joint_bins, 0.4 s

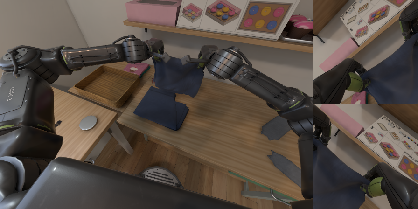R joints 80 33 -68 113 23 -84 68, 586 -83 1153, 52 3 -85, 85 3 52, 2, tips 18 37 124, 22 55 127, 2 53 127, -13 48 122, -27 49 110. L joints 98 44 -91 111 33 -60 73, 601 111 1153, 51 -10 -85, -84 17 -52, 4, tips 16 -40 124, 19 -61 126, 4 -58 126, -12 -51 121, -27 -53 109. Torso joints 461. Base. Head 13 52. Camera 98 16 1423, 60 13 -79, 22 -98 0

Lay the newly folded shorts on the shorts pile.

130 111 125 110 121 122 132 0 128 128 128 128 128 128 128 128 128 128 128 128 128 128 128 128 132 125 108 140 156 108 0 128 128 128 128 128 128 128 128 128 128 128 128 128 128 128 128 128 128 128 128 128
